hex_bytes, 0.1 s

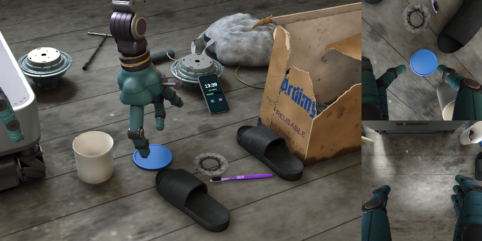R -427 657 848, 0 100 0, 89 0 46, 202, tips 0 -119 232, 37 116 235, 0 116 235, -37 116 235. L -61 989 1296, 17 98 -5, -29 0 -96, 102, tips 0 67 232, 37 -159 211, 0 -64 235, -37 -161 210. Camera 1069, 1 58 81, 100 -2 0

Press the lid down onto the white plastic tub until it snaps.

8008008008008008000008008008008008008008008008008008008007F78058928008008007DE800800800800800800800800800800800800
